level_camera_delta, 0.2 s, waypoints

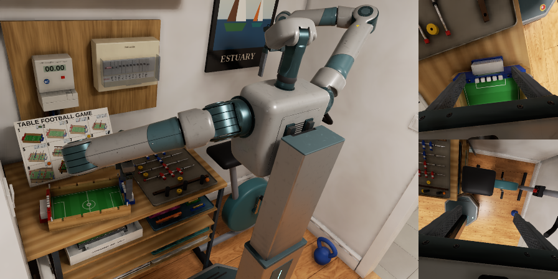R 386 527 1529, 0 100 0, 82 0 57, 128. L -245 993 1084, 0 100 0, 42 0 -91, 111. Base. Camera 1903, 7 53 84, 99 -14 0

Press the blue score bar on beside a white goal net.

R500500500500500500500 L500499500500500500490 B500500500
